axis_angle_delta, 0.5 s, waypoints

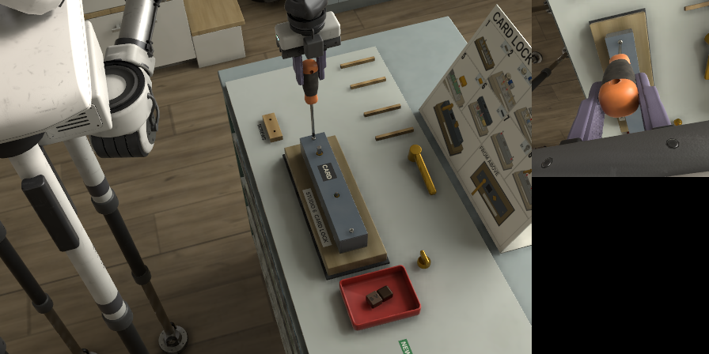R 609 42 1128, -1 -1 -100, 100 2 -1, 31. Base. Camera 374 -911 2013, 8 64 -77, 97 -24 -10

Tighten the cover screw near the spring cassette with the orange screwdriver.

position: -0.1 0.0 0.0; rotation: 0.00 0.00 1.00 68.1; gripper: 2.3
base: 0.0 0.0 0.0
